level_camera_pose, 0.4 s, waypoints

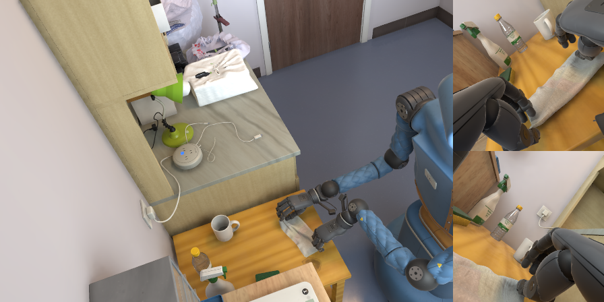R -13 1374 812, -68 71 -19, -68 -71 -20, 18, tips 17 29 123, 25 64 125, 6 64 125, -14 64 121. L 123 1378 691, -13 99 -5, 94 14 31, 18, tips 17 -30 123, 25 -64 124, 6 -65 124, -14 -64 121. Camera 1914, -14 74 66, 98 19 0
R497844453432571481432429480018t500500500i500500500m500500500r500500500 L531845423487599495594514531018t500500500i500500500m500500500r500500500

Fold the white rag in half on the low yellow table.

R492838452469594491409467476018t500499500 L530826407475597495595526520018i500499500
